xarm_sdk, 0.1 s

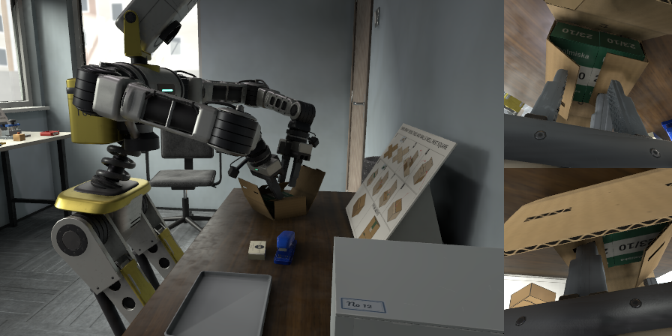R 395 102 62, 38 29 -88, -61 79 0, 0. L 415 160 91, -19 -15 -97, 62 -79 0, 46. Base. Camera 496 -993 363, -16 97 -20, 99 16 0
right.set_servo_cartesian([395.3, 101.9, 62.1, -179.9, 28.4, -142.2])
right.set_gripper_position(0)
left.set_servo_cartesian([415.2, 160.4, 90.8, -179.9, 14.1, 38.0])
left.set_gripper_position(353)
base.move(0.0, 0.0, 0.0)

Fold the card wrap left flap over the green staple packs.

right.set_servo_cartesian([395.0, 101.0, 59.5, -180.0, 27.9, -142.3])
left.set_servo_cartesian([418.9, 155.3, 72.7, -180.1, 14.0, 38.0])
left.set_gripper_position(352)
